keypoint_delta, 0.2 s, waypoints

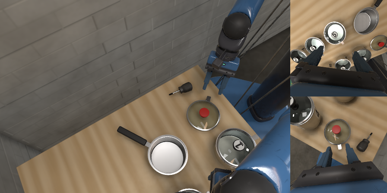R 189 740 375, -19 87 -46, -92 0 38, 44. L 114 584 6, -2 100 -1, 20 2 98, 94. Camera 814, -6 90 43, 100 7 0

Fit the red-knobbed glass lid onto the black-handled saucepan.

R499510498 L500500500
